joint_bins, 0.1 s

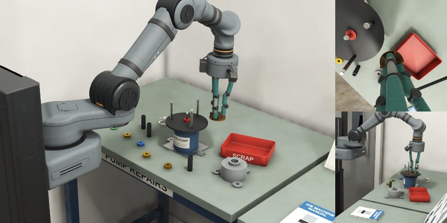R joints 28 -27 43 76 -20 74 -127, 636 -79 146, -2 1 -100, 97 25 -2, 20. Torso joints 820. Base. Camera -686 -1116 912, 66 63 -42, 70 -72 2

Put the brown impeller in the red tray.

128 137 142 112 127 130 119 25 128 128 128 128
